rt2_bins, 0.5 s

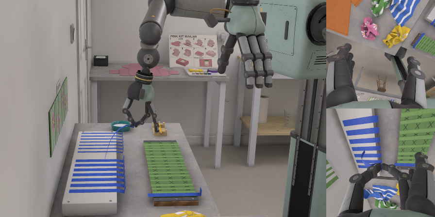R 569 -168 238, 18 -5 -98, -93 30 -19, 0, tips 0 -6 143, 23 83 143, 0 7 145, -23 79 145. L 547 424 528, 0 0 -100, 0 -100 0, 126, tips 0 76 145, 23 -74 147, 0 -74 147, -23 -74 147. Base. Camera 1093 1246 720, -39 -88 -27, -92 40 3

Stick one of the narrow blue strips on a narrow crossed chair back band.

0 106 201 100 130 130 129 254 128 128 128 128 128 128 128 128 128 128 128 128 128 129 128 128 128 128 0 128 128 128 128 128 128 128 128 128 128 128 128 128 128 128
